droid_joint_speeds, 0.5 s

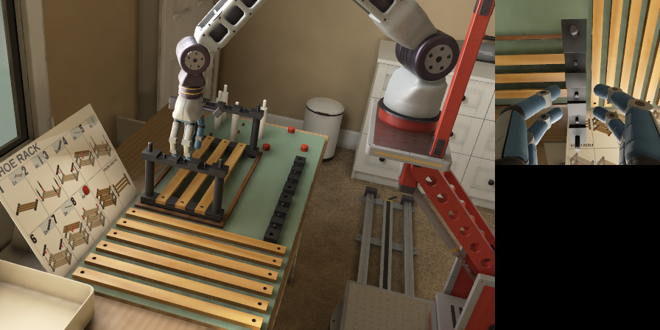R joints -28 51 90 0 38 -62, 721 290 219, 0 0 -100, 0 100 0, 46, tips 18 -31 146, 18 31 146, -18 31 146, -18 -31 146. Torso joints 573. Base. Camera 327 1425 855, 17 -86 -49, -96 -25 11

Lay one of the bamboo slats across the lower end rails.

[-0.27, -0.26, 0.42, 0.00, -0.17, 0.27, 0.73, 0.000, 0.013, -0.001, 0.000, -0.020, -0.003, 0.000, -0.021, -0.003, 0.000, 0.019, -0.003, 0.000, 0.000, 0.000, 0.000]
